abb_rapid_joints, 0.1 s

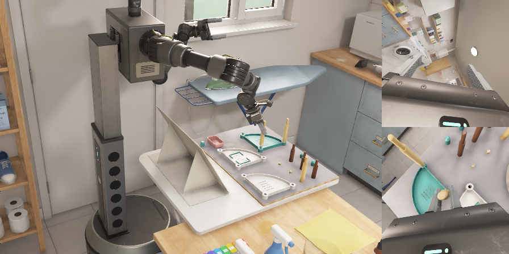R joints 92 65 -121 108 -49 -36 -26, 515 -503 1027, 43 -24 -87, -48 -88 1, 19. L joints 27 -5 -25 133 -23 -54 -93, 523 -28 1397, 76 -62 20, -46 -29 84, 110. Torso joints 923. Base. Camera -623 -1908 2010, 41 77 -48, 89 -44 4
T_ROB_R: MoveAbsJ [91.9,65.2,-121.4,108.0,-48.9,-35.7,-25.8], vmax, fine, tool0;
T_ROB_R: g_MoveTo 18.6;
T_ROB_L: MoveAbsJ [27.3,-5.3,-24.8,132.8,-22.6,-54.0,-92.6], vmax, fine, tool0;
T_ROB_L: g_MoveTo 110.0;
Set_torso [922.8];
Set_base [0.0,0.0,0.0];

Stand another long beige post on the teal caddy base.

T_ROB_R: MoveAbsJ [90.1,65.0,-121.6,107.5,-46.6,-36.9,-26.2], vmax, fine, tool0;
T_ROB_R: g_MoveTo 0.5;
T_ROB_L: MoveAbsJ [27.3,-5.2,-24.8,132.8,-22.6,-54.0,-92.5], vmax, fine, tool0;
